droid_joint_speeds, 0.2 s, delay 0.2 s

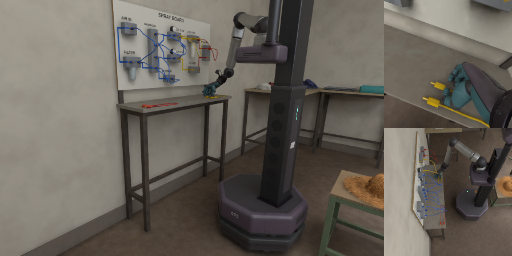R joints 29 73 6 96 -71 -33 47, 535 -52 784, -4 39 -92, 99 11 0, 10, tips 18 29 106, 18 65 108, 7 43 75, -10 40 66, -22 39 60. Torso joints 796. Base. Camera -649 1198 996, 71 -66 -25, -68 -74 2

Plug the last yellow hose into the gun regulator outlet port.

[0.01, 0.04, -0.01, 0.01, 0.05, -0.03, -0.07, 0.89, 0.000, 0.000, 0.000, 0.000, 0.000, 0.000, 0.000, 0.000, 0.000, 0.000, 0.000, 0.000, 0.000, 0.000, 0.000, 0.000, 0.000, 0.000, 0.00]
